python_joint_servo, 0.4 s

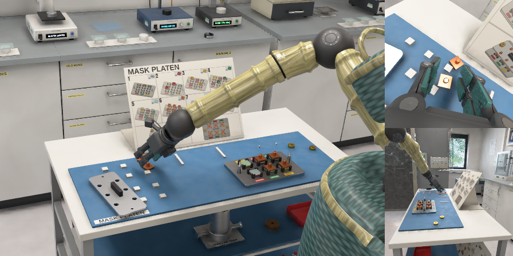R joints 120 6 51 96 -109 -43 -91, 849 168 56, 62 17 -76, 26 -96 0, 45. Torso joints 572. Camera -551 823 963, 77 -45 -46, -48 -88 6
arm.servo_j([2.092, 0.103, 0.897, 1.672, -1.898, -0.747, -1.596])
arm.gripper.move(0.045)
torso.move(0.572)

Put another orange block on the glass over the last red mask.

arm.servo_j([2.068, 0.099, 0.892, 1.668, -1.935, -0.746, -1.573])
arm.gripper.move(0.039)
